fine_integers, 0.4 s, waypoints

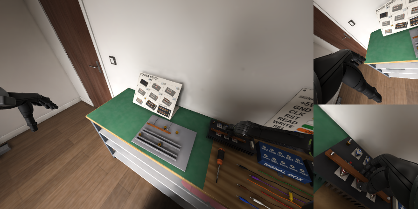R 466 -524 69, 0 -1 -100, 80 -60 0, 19, tips 13 23 104, 21 54 105, 5 55 105, -9 35 48, -19 34 44. L 425 331 404, 0 0 -100, -100 0 0, 81, tips 13 10 103, 18 -89 104, 3 -90 105, -11 -90 102, -24 -88 86. Base. Camera 137 -11 664, 75 -10 -65, -13 -99 0
46639,-52441,6919,28025,14097,-60,1894,1269,2298,10438,2063,5438,10516,543,5465,10525,-857,3509,4797,-1860,3448,4356,42495,33083,40414,22203,-22204,-32,8060,1264,1035,10330,1773,-8903,10426,333,-8952,10525,-1053,-9012,10209,-2365,-8787,8575,0,0,0

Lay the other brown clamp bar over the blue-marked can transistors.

46641,-52458,7446,28025,14096,-58,1920,1285,2262,10437,1963,5538,10516,542,5415,10522,-852,3374,5298,-1760,3348,4856,42508,33082,40409,22205,-22204,-17,8060,1264,1035,10330,1773,-8903,10426,333,-8952,10525,-1053,-9012,10209,-2365,-8787,8575,-6,-10,1
